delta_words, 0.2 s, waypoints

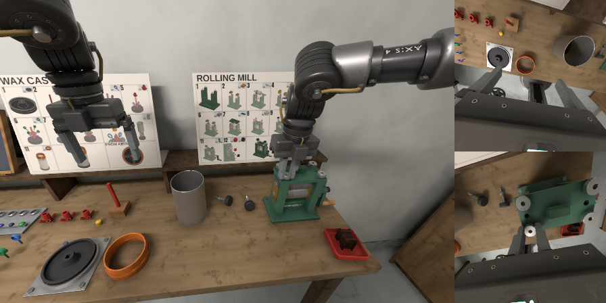R 173 311 388, 0 100 0, 100 0 10, 21. L -268 205 322, 0 100 0, 100 0 10, 110. Base. Camera 498, 0 52 85, 100 0 0

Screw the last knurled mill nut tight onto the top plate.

R down 1 near 1 open 13 L right 0
